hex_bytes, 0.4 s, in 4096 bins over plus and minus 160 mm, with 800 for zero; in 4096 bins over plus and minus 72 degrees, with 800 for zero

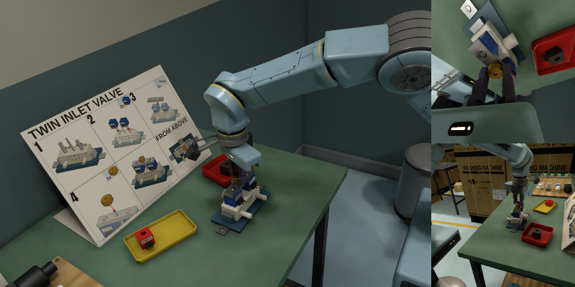R -6 501 657, 0 100 0, -53 0 85, 24. Base. Camera 603, -6 53 84, 99 11 0

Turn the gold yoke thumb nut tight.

7877D18027FD7F2DA5C64800800800
